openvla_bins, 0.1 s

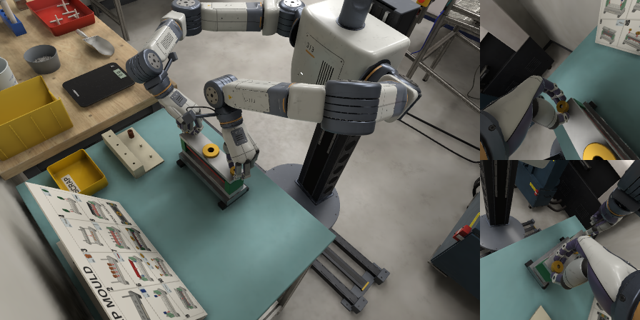R -154 -97 963, -5 61 79, 91 35 -22, 23, tips 15 25 125, 24 62 126, 6 64 125, -10 40 66, -22 39 59. L -12 30 875, -4 61 79, -50 -70 51, 23, tips 15 -24 125, 24 -63 125, 6 -63 125, -10 -40 66, -21 -39 60. Base. Camera 1709, 5 -61 -79

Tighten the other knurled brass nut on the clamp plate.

128 128 128 126 150 157 20 128 132 127 128 128 128 128 126 128 128 128 128 128 128 128 128 128 128 126 149 156 18 128 126 128 128 128 128 128 129 128 128 128 126 128 128 126 128 128 128
